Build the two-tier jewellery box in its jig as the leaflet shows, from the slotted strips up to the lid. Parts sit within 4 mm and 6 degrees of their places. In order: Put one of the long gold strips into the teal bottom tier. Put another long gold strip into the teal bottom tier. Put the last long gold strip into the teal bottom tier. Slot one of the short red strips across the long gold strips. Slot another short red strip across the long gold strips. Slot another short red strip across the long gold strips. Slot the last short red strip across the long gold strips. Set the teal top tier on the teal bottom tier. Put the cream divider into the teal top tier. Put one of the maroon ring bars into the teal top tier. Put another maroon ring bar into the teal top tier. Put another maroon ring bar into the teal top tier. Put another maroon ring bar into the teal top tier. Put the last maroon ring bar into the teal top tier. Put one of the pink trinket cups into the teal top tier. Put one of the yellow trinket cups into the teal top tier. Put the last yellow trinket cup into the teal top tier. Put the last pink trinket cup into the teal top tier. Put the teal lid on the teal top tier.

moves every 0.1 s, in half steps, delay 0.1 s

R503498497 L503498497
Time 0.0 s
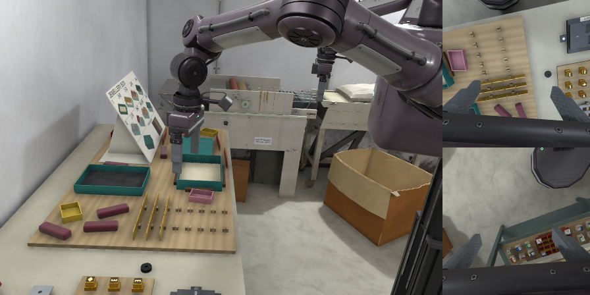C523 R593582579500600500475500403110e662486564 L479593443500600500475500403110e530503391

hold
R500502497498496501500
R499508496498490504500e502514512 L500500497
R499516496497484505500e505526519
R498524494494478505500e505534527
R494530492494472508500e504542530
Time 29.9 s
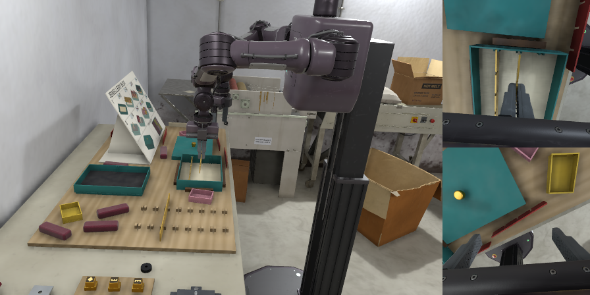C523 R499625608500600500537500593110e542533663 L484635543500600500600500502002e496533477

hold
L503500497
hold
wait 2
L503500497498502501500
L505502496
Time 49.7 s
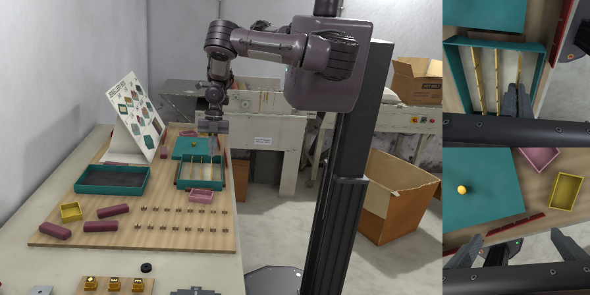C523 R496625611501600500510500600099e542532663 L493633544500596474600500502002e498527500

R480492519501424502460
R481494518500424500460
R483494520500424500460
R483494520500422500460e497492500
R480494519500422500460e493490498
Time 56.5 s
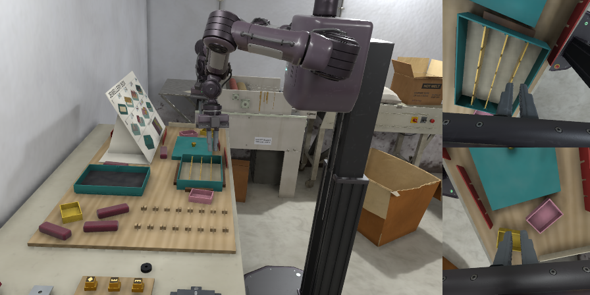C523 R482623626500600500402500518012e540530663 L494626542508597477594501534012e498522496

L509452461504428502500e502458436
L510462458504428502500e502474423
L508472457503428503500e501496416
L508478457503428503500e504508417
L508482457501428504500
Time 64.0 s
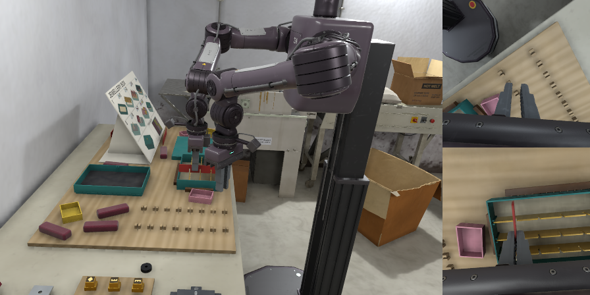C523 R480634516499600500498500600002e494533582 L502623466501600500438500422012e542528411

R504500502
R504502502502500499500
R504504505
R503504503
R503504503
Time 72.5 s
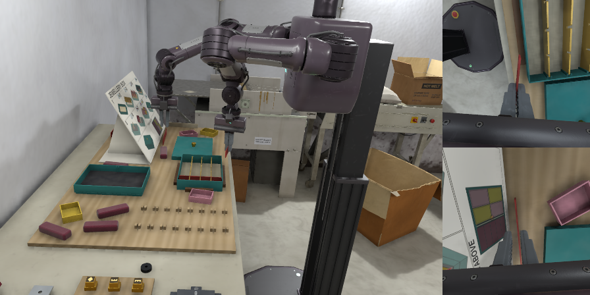C523 R440634619500600500600500504012e506532634 L509631555500600500404499526002e496529490

L487482428500570500500
L477490431500570500500
L468498436500570500500
L454506445500570500500
L442512452500570500500e508478475
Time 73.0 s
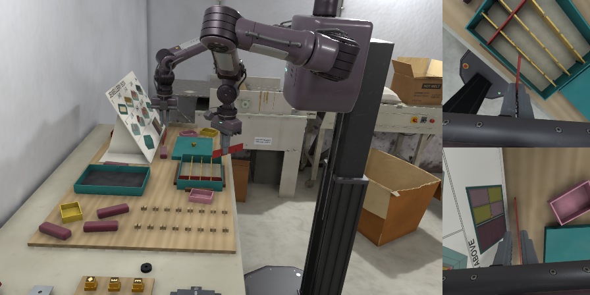C523 R440634619500600500600500504012e505531634 L504627538500600500435500576002e497518474

L430518462500566500500e505484491
L423522473501560502500e501496502
L432522484501542502500
L448518491500524503500
L472514495
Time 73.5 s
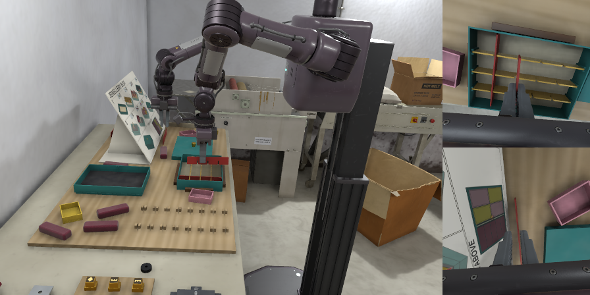C523 R439634619500600500600500504012e506531634 L484632527501600501493499600002e498515471

L493510498500502500500
hold
L504500499
hold
hold
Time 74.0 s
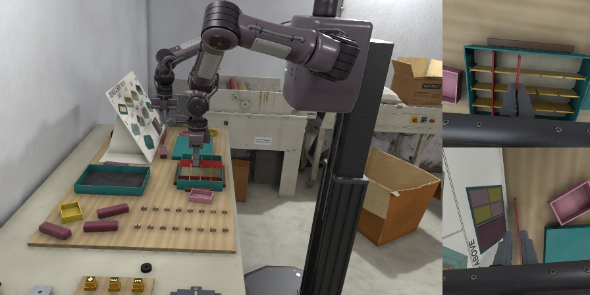C523 R440634619500600500600500504012e506531634 L480635527500600500498500600002e498516472

hold
L500500497
hold
L502502496
L503504497
L502506499
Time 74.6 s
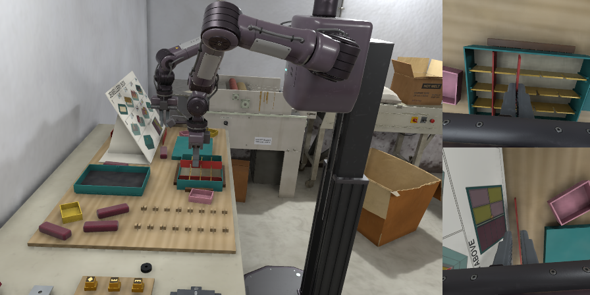C523 R440634619500600500600500504012e506531634 L480636526500600500498500600002e497517472

L502508499
L503510497
L503510497
L503510497e497518497
L503510497e497520497
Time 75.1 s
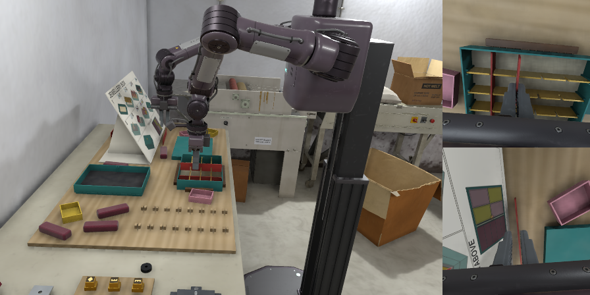C523 R440634619500600500600500504012e506531634 L480638527500600500498500600002e497518473

L502510499e497518500
L502510499e497516500
L503510497e497516500
L502510499
L502510499
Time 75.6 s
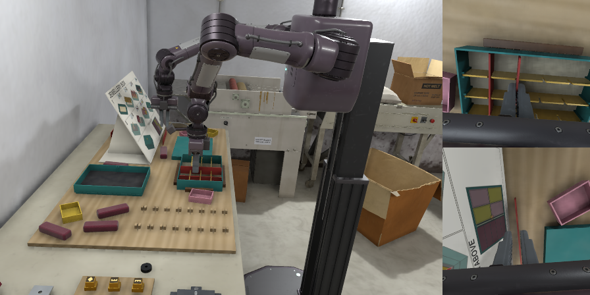C523 R440634619500600500600500504012e506531634 L480641527500600500498500600002e496523472

L502510496
L502510496
L502510499
L503508500
hold
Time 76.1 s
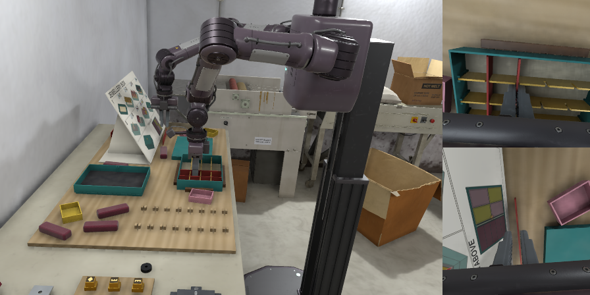C523 R440634619500600500600500504012e506531634 L480644526500600500498500600002e496525472

L502500499
hold
hold
L503500497500500500510
L503500497500500500508
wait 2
L503498497
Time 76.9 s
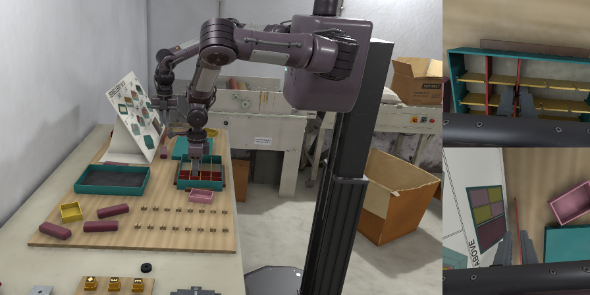C523 R440634619500600500600500504012e506531634 L480645526500600500498500600010e496526473

L502480499
L502454499
L500432497501488502500
L499416493500474500503
L491410479500456500500e516452466
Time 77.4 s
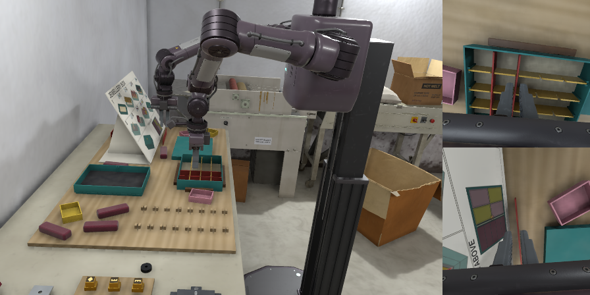C523 R439634619500600500600500504012e506531634 L480636527500600501494499600009e497520469

L479410465500438500500
L469426453499430498500
L460448442499428498500
L454470435500426500500
L450486430500426500500
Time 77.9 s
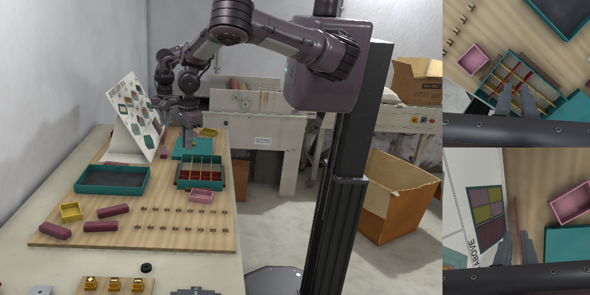C523 R440634619500600500600500504012e506531634 L471614515500600500435500576012e502511457

R506518498 L451500429500428500500
R510548500 L449512426500428500500e505518478
R508554501 L446522422500432500500
R504538499500500500487 L445528424500438500500
R502520499 L453530430500452500500
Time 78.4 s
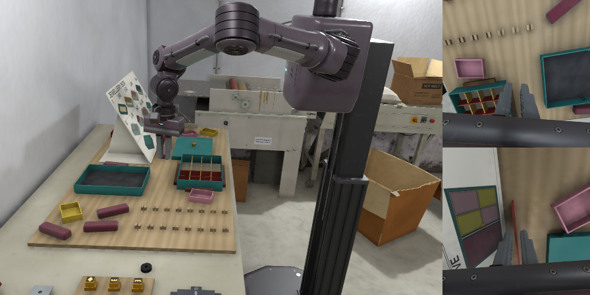C523 R440643619500600500600500504012e505536633 L456617494500600500401500517012e505516447

R503506497 L465526446498474501500
L480518467498490501500
L494510489
L503506500
hold
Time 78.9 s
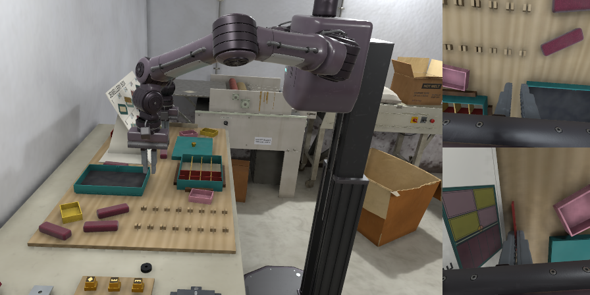C523 R440645619500600500600500504002e505538632 L449623484500600500400500499012e505521446

hold
L502498499
hold
hold
hold
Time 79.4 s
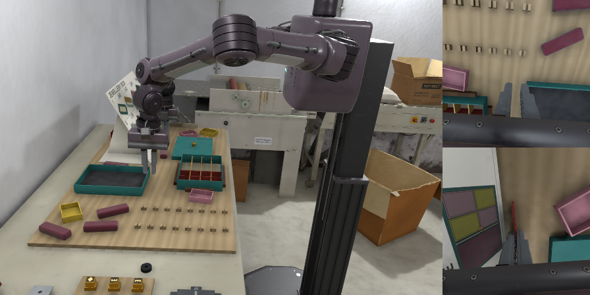C523 R440645619500600500600500504002e504538632 L449623484500600500400500499012e505521446

R504498502 L504498502
hold
hold
hold
hold
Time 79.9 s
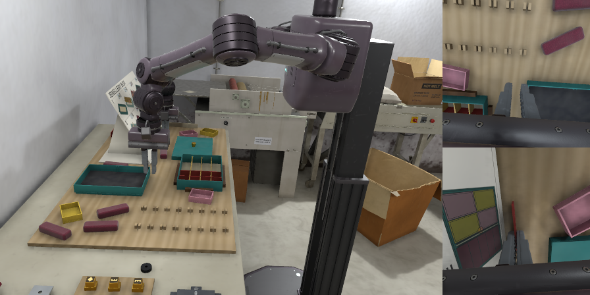C523 R440645619500600500600500504002e505538632 L449623485500600500400500499012e505521446

R503474497500496500500
R506448492500492500500
R519432469500482500500
R532430442500468500500
R542442419502454499500
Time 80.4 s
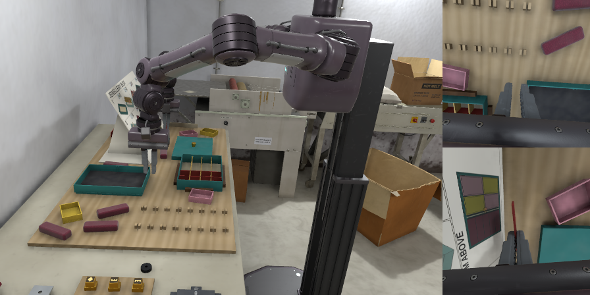C523 R443634614500600500599500515002e506532635 L449623485500600500400500499012e505521446

R549460402502446499500e490466482
R553474394500440500500
R553482394499436498500
R553490394499434498500
R554496393500432500500
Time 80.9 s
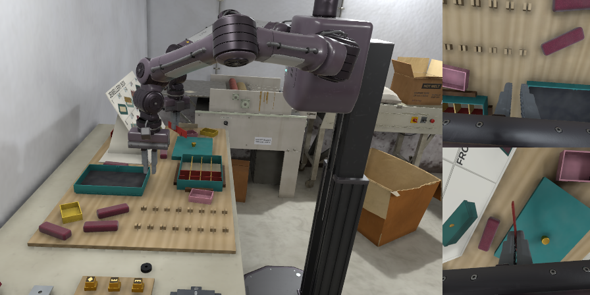C523 R456626587500600500576500565002e506523633 L449623485500600500400500499012e505522446

R554502393500434500500
R551504393500436500500e469496435
R551508393500438500500e470494426
R553512394500444500500e472500419
R552516400500452500500
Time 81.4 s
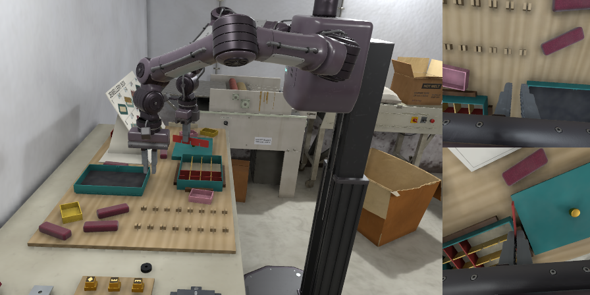C523 R469627560500600501528499596002e498521618 L449623485500600500400500499012e505521446

R547518406497462500500
R537520428497476500500
R526522453500490500500
R513518479
R505512496
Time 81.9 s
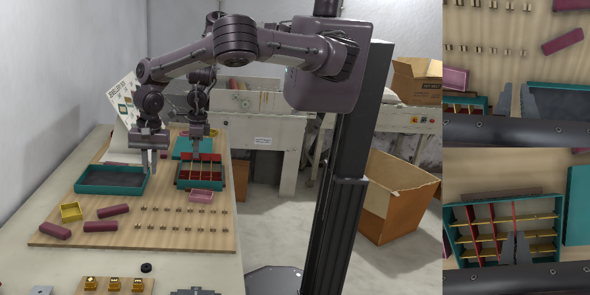C523 R480632537500600501498499600002e494525599 L449623484500600500400500499012e505521446

R503506503
hold
hold
R501498502
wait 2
R501498504
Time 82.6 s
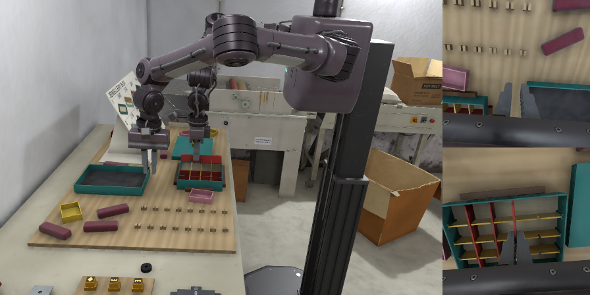C523 R480634537500600501498499600002e494526598 L449623484500600500400500499012e505521446

hold
R501500504
hold
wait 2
R503498500
R507498499499498498500
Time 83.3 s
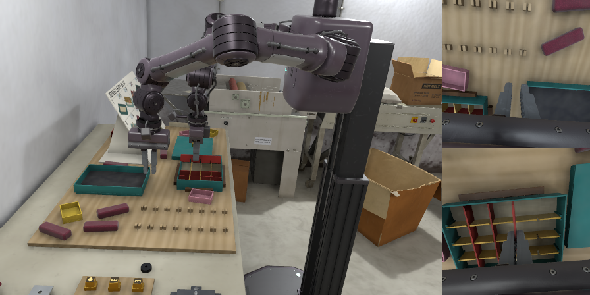C523 R480634537500600501498499600002e494526599 L449623484500600500400500499012e505521446

R507500499
hold
R501502502
R501504502
R504506502
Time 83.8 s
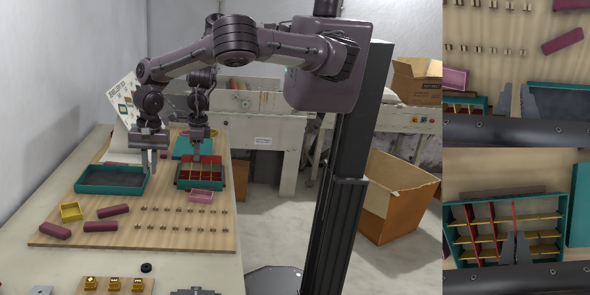C523 R480635537501600500497500600002e494526599 L449623484500600500400500499012e505521446

R504508502
R503510503
R501510502
R503510500
R501508502
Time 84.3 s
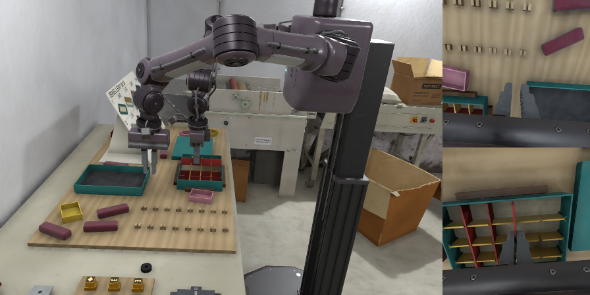C523 R480638537501600500497500600002e493528598 L449623484500600500400500499012e505521446

R503508503
R503510503
R501510502
R501510502
R501510502
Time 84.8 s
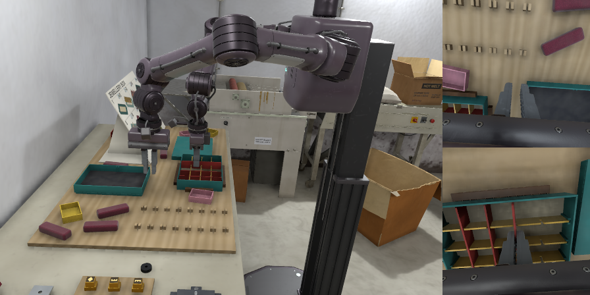C523 R480641537501600500497500600002e493530597 L449623484500600500400500499012e505521446

R504510502
R504510502
R501510502
R501508502
R501506502
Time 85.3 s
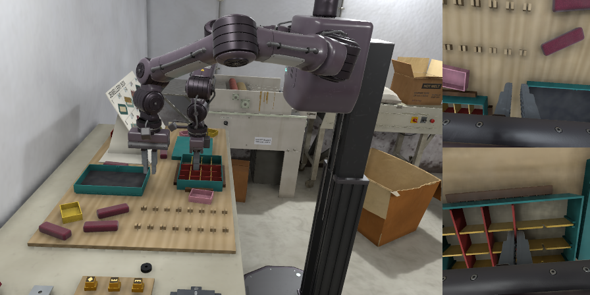C523 R480644537501600500497500600002e493532597 L449623484500600500400500499012e505521446

hold
hold
R504500502498500501510
R504500502498500501508
R501498502500500500500
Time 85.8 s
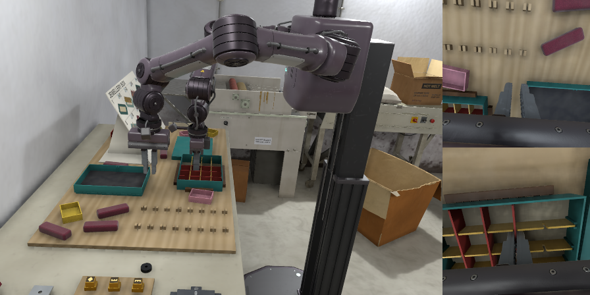C523 R481645537500600500497500600002e493533597 L449623484500600500400500499012e505521446

R501498502
hold
R501480502e499482498
R501452502
R496420508
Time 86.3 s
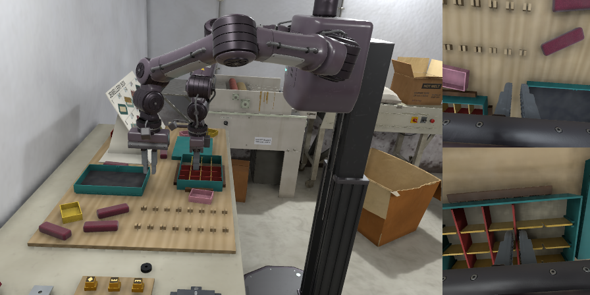C523 R480641537500600500497500600009e493531597 L449623484500600500400500499012e505521446

R488398517
R479390538
R477396563502500499503
R478414586
R479432603500500500500e538456583
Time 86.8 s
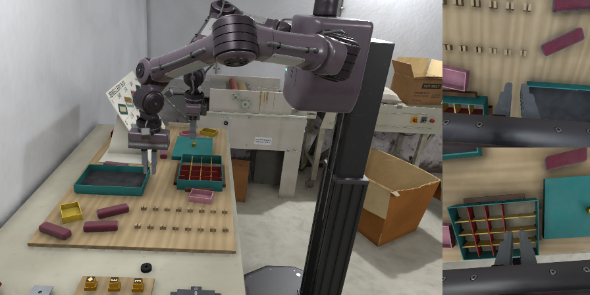C523 R476617545500600500497500600009e497515609 L449623484500600500400500499012e505521446

R482452616e545468585
R484468622e547484585
R488480624e549496581
R490488625e551500574
R490496625501498502500e553504568
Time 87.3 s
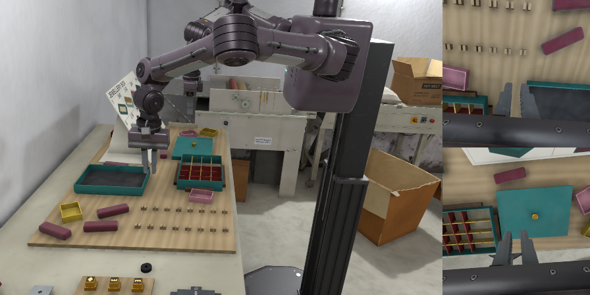C523 R470604576500600500497500600012e510508634 L449623485500600500400500499012e505521446

R488502627501496507500e559510565
R490508625500492513500
R491512624500488518500e577540571
R490514623499484524500e588562572
R490518623497480528500e600572565
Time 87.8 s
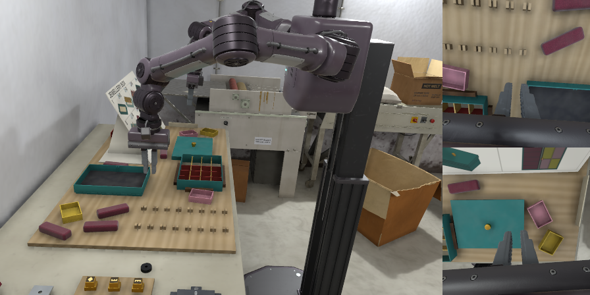C523 R466606615489599498489501599012e530513655 L449623485500600500400500499012e505522446

R491520624496480529500e603572550
R491520621496480529500
R492522619494478531500
R493524617493476532500
R496526615490476532500
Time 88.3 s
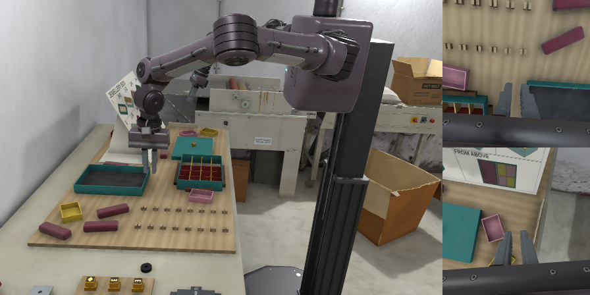C523 R463613649463592488470501595012e559531667 L449623485500600500400500499012e505521446

R499528615489478530500
R501530614489480527500
R502532612490482526500
R506532601491484523500
R513530591491488518500
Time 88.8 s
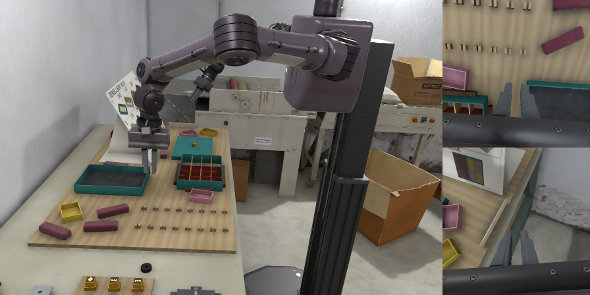C523 R463621679446579471453501588012e565534668 L449623485500600500400500499012e504522446

R517528577495490512500
R523526559496494508500e454534489
R526524538498498504500
R518518516
R507508499
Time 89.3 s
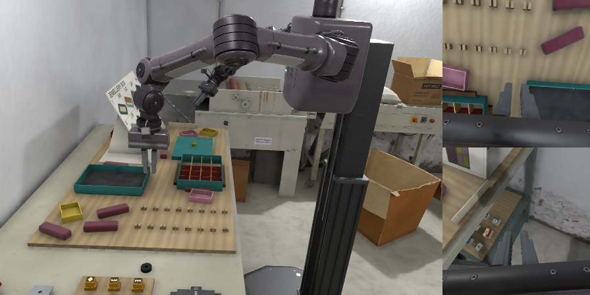C523 R467630699441571462446500584012e553539666 L449623485500600500400500499012e505522446

R502500496500500500500
hold
hold
R503498497
hold
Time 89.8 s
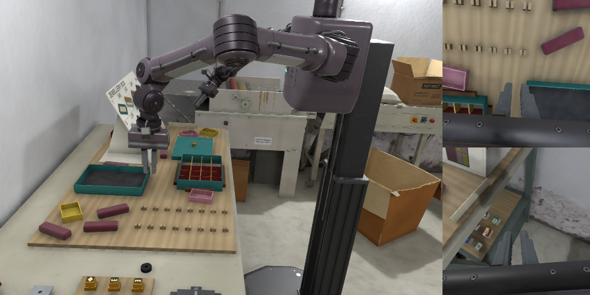C523 R468631699441571462446500584012e552541666 L449623485500600500400500499012e505522446

hold
hold
hold
R503494495
R504492492
hold
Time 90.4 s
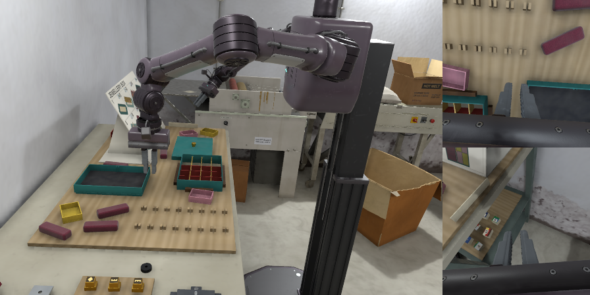C523 R468631699441571462446500584012e552540666 L449623485500600500400500499012e505522446

hold
hold
B499499501
B497496505
B494490512
B491483520
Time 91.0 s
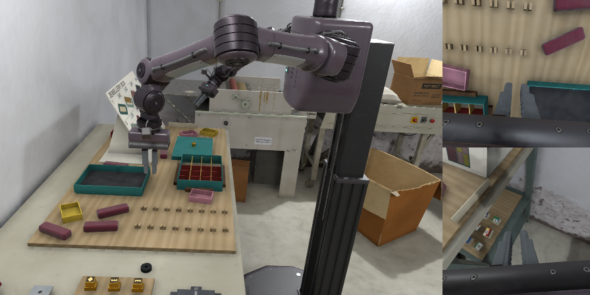C523 R468631699441571462446500584012e552540666 L449623485500600500400500499012e506522446

B488477527
B485472533
B482466539
B479461545
B478457550
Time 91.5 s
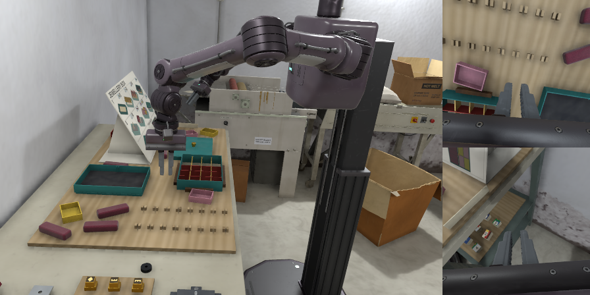C523 R457631698446571455436500577012e545540676 L463623484500600500401500487012e523522452

B476453555
B474449559
B473446563
B472444566
B471442568
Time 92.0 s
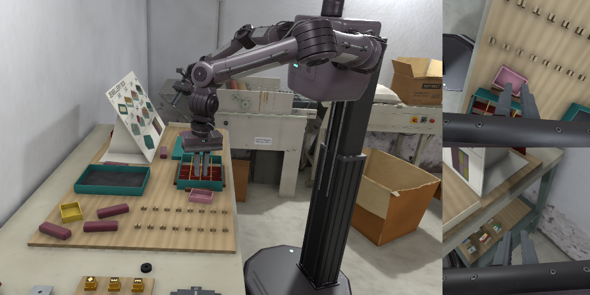C523 R437631694457571444421500561012e527540691 L489623486500600500406500466012e555522468

B471441568
B470440569
B470440570
B471441569
B472442567
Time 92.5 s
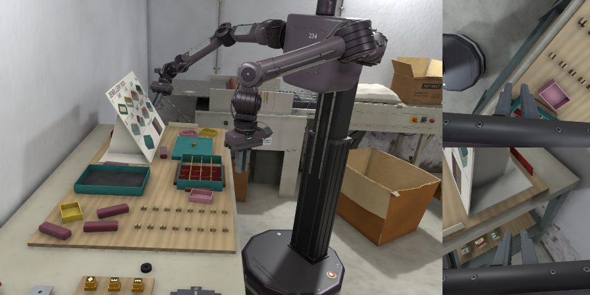C523 R414631683474571435407500538012e502540704 L520623496500600500418500442012e588522496

B472445564
B473447561
B475451558
B477455553
B478459548
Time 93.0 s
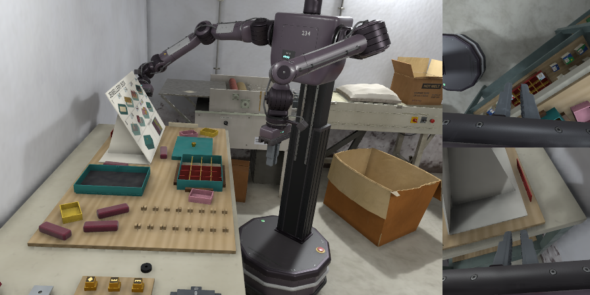C523 R397631669489571431401500516012e476540709 L543623511500600500433500425012e610522529

B481463543
B483468537
B486474530
B489480524
B492486517
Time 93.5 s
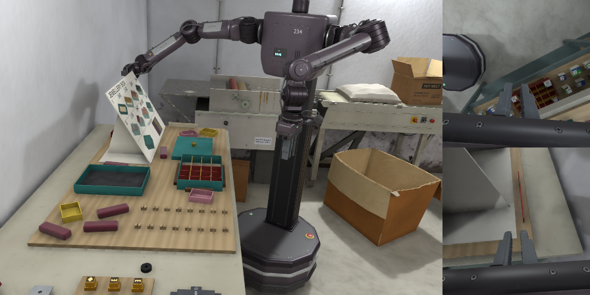C523 R386631656502571430400500498012e459540710 L558623527500600500448500415012e620522553

B495492510
hold
hold
hold
hold
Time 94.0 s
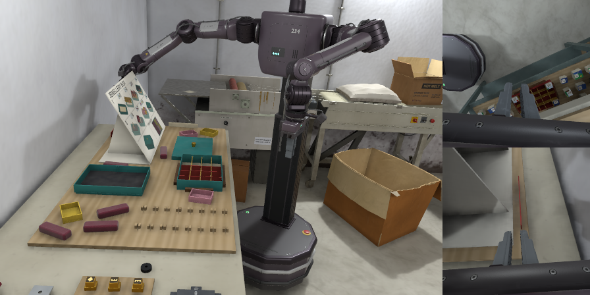C523 R385631653504571430400500495012e455540710 L561623529500600500451500413012e622522558

hold
R502500483
R499504462500502500500
R497510446500504500500
R496512441500504500500
